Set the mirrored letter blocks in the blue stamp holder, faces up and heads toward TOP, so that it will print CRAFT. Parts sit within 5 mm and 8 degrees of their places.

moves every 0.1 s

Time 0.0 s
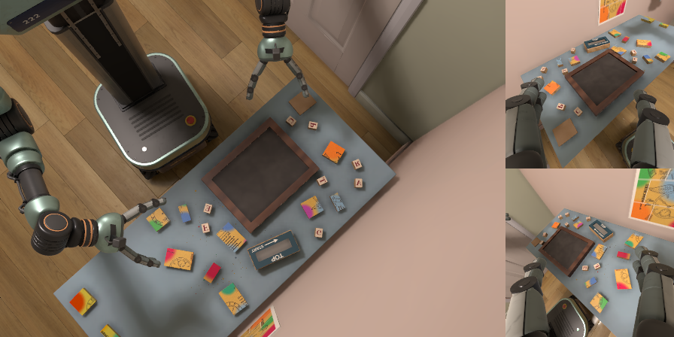C581 R440767252579561501485522404126t500425646i512574647m488574647e353753316 L516783343507558419400508498126t500575645i512426647m488426647e494719462

R499499501 L499499501
B504501496
B514502486
L499499499 B527504471
B540506458
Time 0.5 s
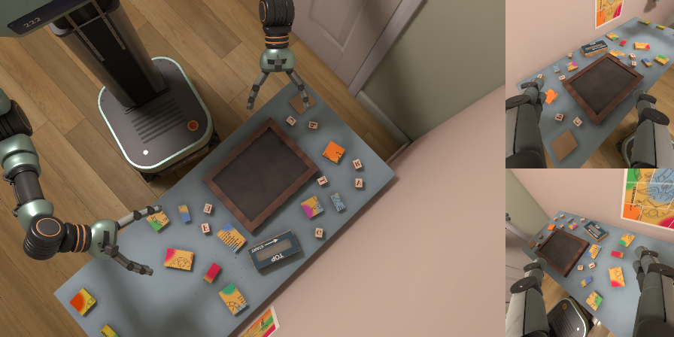C581 R436766245579561496479521404126t500425646i512574647m488574647e354753313 L517783332502557418400509503126t500575645i512426647m488426647e500719453

B550507448
R502503494 B557507442
B560507438
B557507440
B552506444
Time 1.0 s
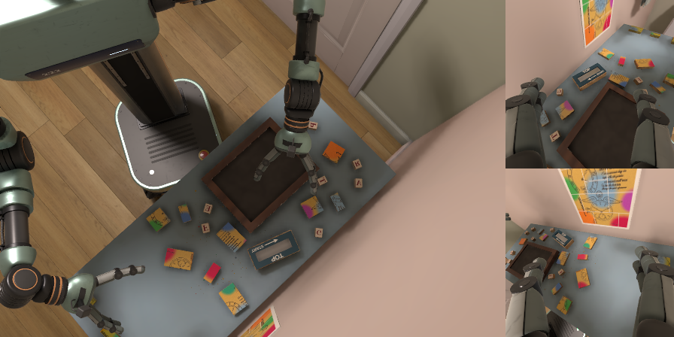C581 R422768211577561480459522411126t500425646i512574647m488574647e355753298 L519784279485558420403508525126t500575645i512426647m488426647e527719405

B545505452
B534504464
B521503478
hold
hold
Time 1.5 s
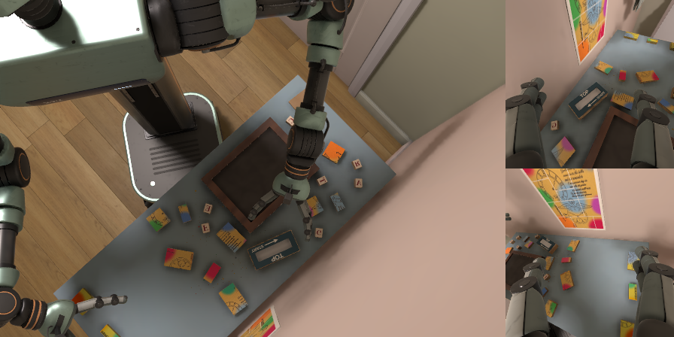C581 R412768198574561473451522415126t500425646i512574647m488574647e354753291 L515784257477558422406508533126t500575645i512426647m488426647e538718377

hold
hold
hold
hold
hold
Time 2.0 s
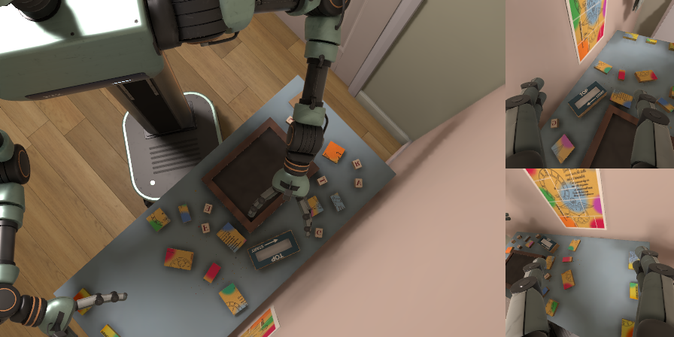C581 R412768199574561473451522415126t500425646i512574647m488574647e354753291 L515784258477558422406508533126t500575645i512426647m488426647e537719377

hold
hold
hold
L505499507503497499500t500498500i500502500m500502500
L512501512506494498500t500490500i500510500m500510500
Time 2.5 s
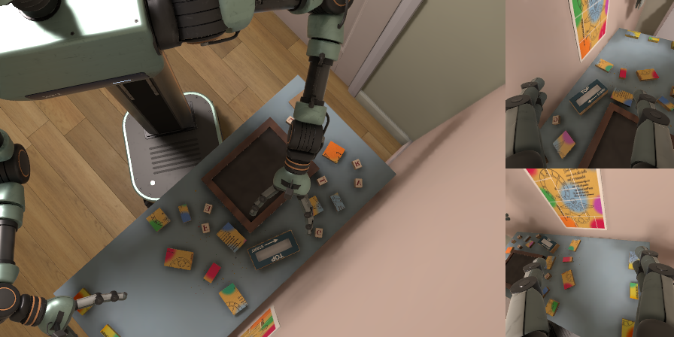C581 R412767200574561473451522415126t500425646i512574647m488574647e354753291 L517784260480560423405508531126t500574646i512427647m488427647e539717377

L518508517508492497500t500488500i500512500m500512500
L522518523510490496500t500489500i500511500m500511500
L526526527512488496500t500492500i500511500m500511500
L528531529513487496500t500494500i500511500m500511500
L529535529513487497500t500495500i500511500m500511500
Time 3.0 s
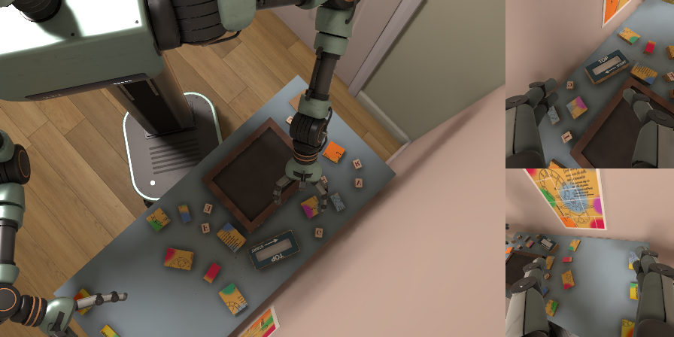C581 R412767200574561473451522415126t500425646i512574647m488574647e354753291 L531797272499576435401511514095t500558646i512446647m488446647e542710377

L528537528513487498500t500494500i500511500m500511500
L528537526513488498500t500493500i500511500m500511500
L528538526514488498500t500492500i500511500m500511500
L525534524514488499500t500492500i500511500m500511500
L520529521513487500500t500491500i500512500m500512500
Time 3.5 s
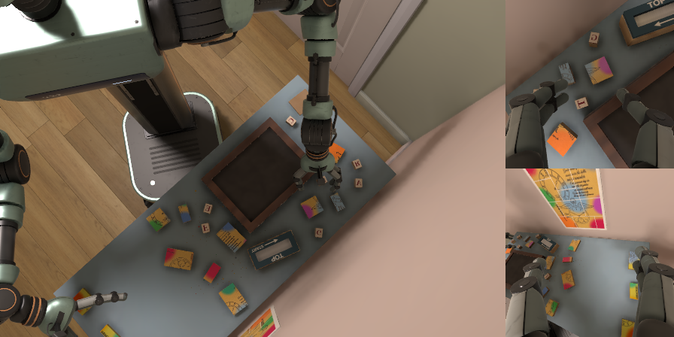C581 R412767200574561473451522415126t500425646i512574647m488574647e354753291 L546817286513589456401512494069t500548646i512462647m488462647e533723380

L516521516512489500500t500491500i500512500m500512500
L510513510509492500500t500491500i500505500m500505500
L505505506505495500500t500490500i500505500m500505500
L501501503t500489500
L500499501501499500500t500498499i500504499m500504499
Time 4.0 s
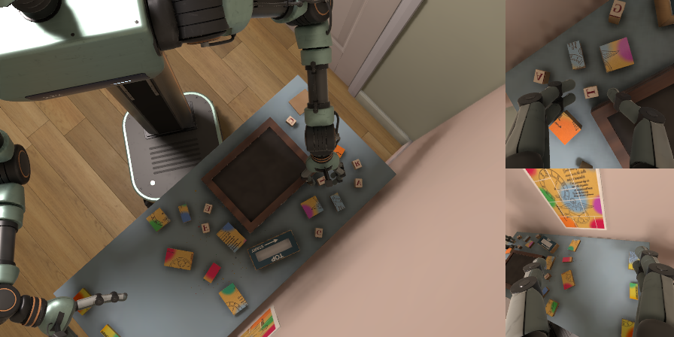C581 R412767199574561473451522415126t500425646i512574647m488574647e354753291 L551822290517593468402513485045t500533646i512472647m488472647e529729378

Lt500498500i500501500m500501500
Lt500498499i500501499m500501499
Lt500493499i500503499m500503499
Lt500496500i500499500m500499500
L499498501t500498500i500501500m500501500
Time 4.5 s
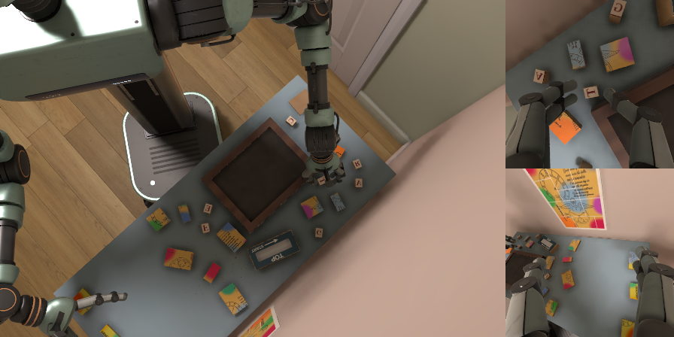C581 R412767200574561473451522415126t500425646i512574647m488574647e354753291 L551822290517593469402513484038t500529645i512474646m488474646e529730377

L499497501i500498501m500498501
hold
hold
L499507500
L500515499
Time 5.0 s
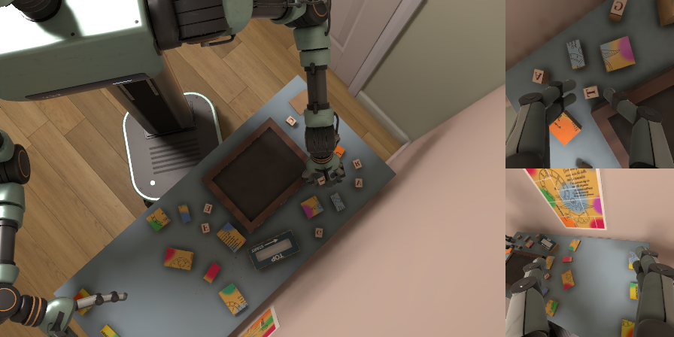C581 R412767200574561473451522415126t500425646i512574647m488574647e354753291 L551824290517593469402513484040t500529645i512472647m488472647e528730377

L499517499
L499516501t500496500i500505500m500505500
L499512501t500488500i500511500m500511500
L499507501t500497499i500503499m500503499
L499503500t500498500i500503500m500503500
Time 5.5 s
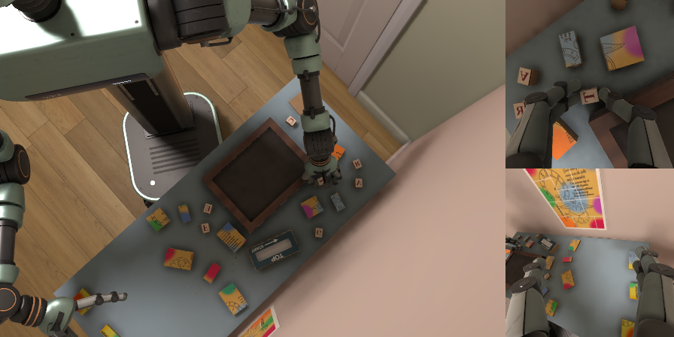C581 R412767200574561473451522415126t500425646i512574647m488574647e354753291 L551831290517593469402513485027t500523645i512479647m488479647e522737375

Lt500498500i500502500m500502500
Lt500495499i500504499m500504499
Lt500498500i500503500m500503500
Li500501500m500501500
L499498501t500497499i500502499m500503499
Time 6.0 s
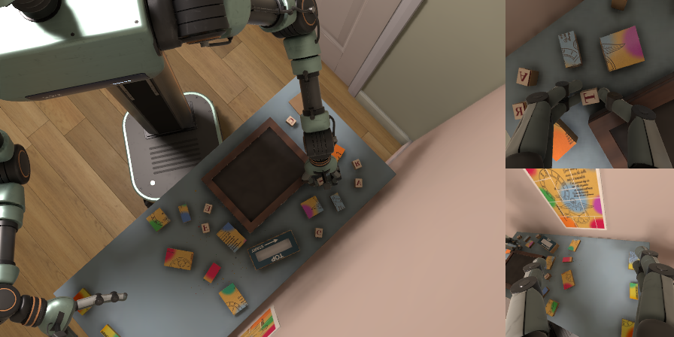C581 R412767200574561473451522415126t500425646i512574647m488574647e354753291 L551831289517593469402513485023t500521645i512481646m488480647e522737375

L499495501
L499490501i500503499m500504499
L499485501
L499481501
L500480501
